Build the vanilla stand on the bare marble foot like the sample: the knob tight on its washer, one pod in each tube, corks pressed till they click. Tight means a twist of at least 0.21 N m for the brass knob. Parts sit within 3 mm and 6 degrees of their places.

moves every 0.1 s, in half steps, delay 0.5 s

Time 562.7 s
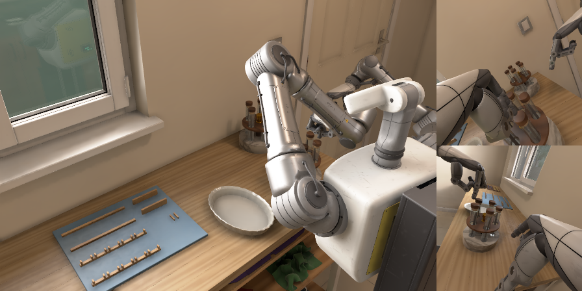C533 R619694602488593465403481483073t509490633i516612634m507547580r489543571e698685563 L589679551485594530565533432000t522453587i521457631m506453580r489457571e538597502

L486492480499480501500e499514513
L493496490499490501500
hold
hold
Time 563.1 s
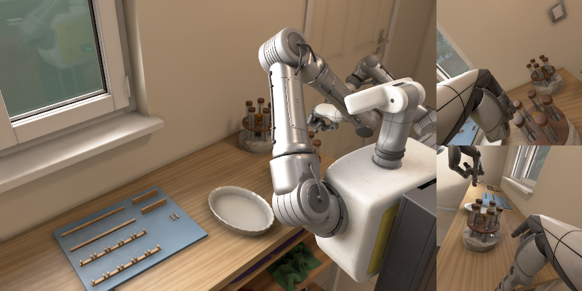C533 R619694602488593465403481483073t509490633i516612634m507547580r489543571e697685563 L584673542476594524584533457000t522453587i519451634m506453580r489457571e547588495

hold
hold
hold
hold
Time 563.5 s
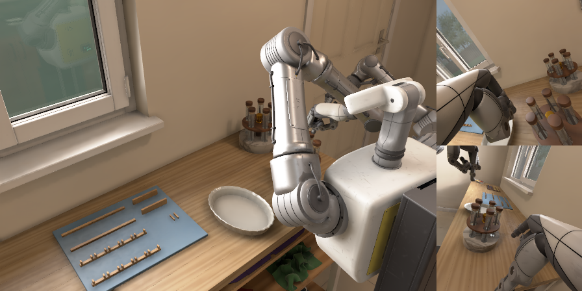C533 R618694602488593465403481484073t509490633i516612634m507547580r489543571e697685563 L582672540473594521588532465000t522453587i519451634m506453580r489457571e546589496

hold
hold
hold
hold
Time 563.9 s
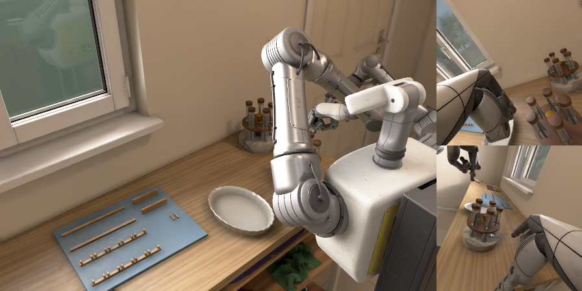C533 R619694602488593465403481484073t509490633i516612634m507547580r489543571e697685563 L583672540473594521588533465000t522453587i519451634m506453580r489457571e547589496

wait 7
Lt499499510i499487504m500500506r500500502
Lt496508532i498471506m499496525r500502516
Lt490534546i500453504m499471547r498488543
Lt488553535i506452499m500447547r498455556
Lt491546515i506466496m501441528r499430540
Lt496527499i504482496m501468509r500450517
Lt499510497i502494498m501483499r502475500
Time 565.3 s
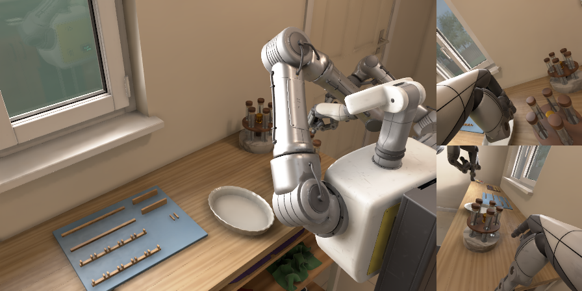C533 R619694602488593465403481484073t509490633i516612634m507547580r489543571e697685563 L583672540473594521588533465000t521453600i518438637m506453589r489458576e547589496

Lt499505499r501490499
hold
Li501499500m500498500
hold
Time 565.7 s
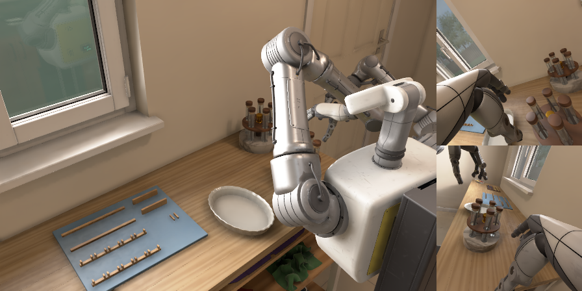C533 R619694602488593465403481484073t509490633i516612634m507547580r489543571e697685563 L583672540473594521588533465093t510503635i523391636m506397636r487404633e547589496

hold
hold
hold
hold
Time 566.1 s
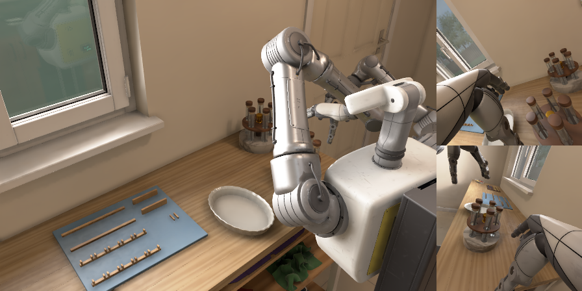C533 R619694602488593465403481484073t509490633i516612634m507547580r489543571e697685563 L583672540473594521588533465103t509510633i525388635m507388635r488387632e547589496

hold
hold
hold
hold
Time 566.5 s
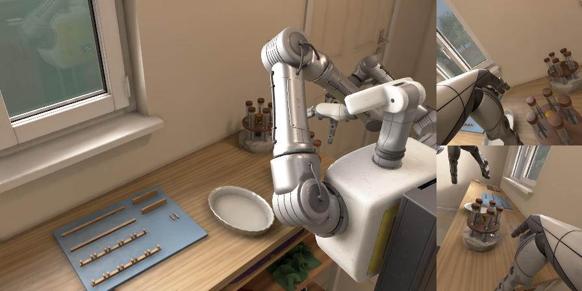C533 R619694602488593465403481484073t509490633i516612634m507547580r489543571e697685563 L583672540473594521588533465103t509510633i525387635m507387635r488387632e547589496

hold
hold
hold
hold
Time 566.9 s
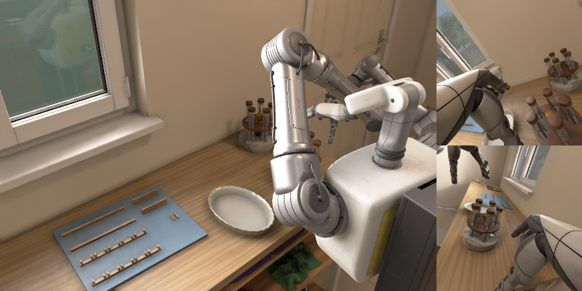C533 R619694602488593465403481484073t509490633i516612634m507547580r489543571e697685563 L583672540473594521588533465103t509510633i525387635m507387635r488387632e547589496

hold
hold
hold
hold
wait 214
done
